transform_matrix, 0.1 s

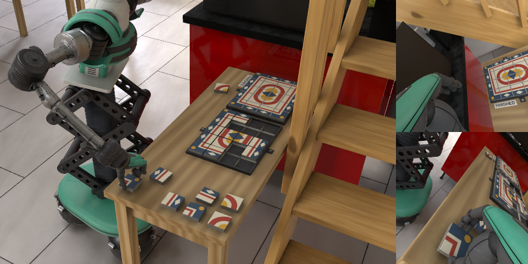R 243 -508 30, 0 0 -100, 31 95 0, 50, tips 15 14 124, 23 79 125, 6 79 125, -10 40 63, -21 39 57. L 479 275 382, 0 0 -100, -100 0 0, 96, tips 15 12 123, 21 -106 124, 4 -106 125, -13 -107 122, -28 -104 102. Camera 625 -1619 1081, -12 79 -60, 99 15 1
right matrix: -0.951 0.310 0.002 0.243 0.310 0.951 0.000 -0.508 -0.002 0.001 -1.000 0.030; gripper: 0.050; thumb: 0.015 0.014 0.124; index: 0.023 0.079 0.125; middle: 0.006 0.079 0.125; ring: -0.010 0.040 0.063; little: -0.021 0.039 0.057
left matrix: 0.000 -1.000 -0.002 0.479 -1.000 0.000 -0.001 0.275 0.001 0.002 -1.000 0.382; gripper: 0.096; thumb: 0.015 0.012 0.123; index: 0.021 -0.106 0.124; middle: 0.004 -0.106 0.125; ring: -0.013 -0.107 0.122; little: -0.028 -0.104 0.102

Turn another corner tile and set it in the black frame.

right matrix: -0.931 0.365 0.002 0.256 0.365 0.931 0.000 -0.503 -0.002 0.001 -1.000 0.048; gripper: 0.035; thumb: 0.018 0.051 0.114; index: 0.022 0.060 0.121; middle: 0.006 0.060 0.119; ring: -0.010 0.040 0.061; little: -0.020 0.039 0.055
left matrix: 0.000 -1.000 -0.001 0.478 -1.000 0.000 -0.002 0.275 0.002 0.001 -1.000 0.382
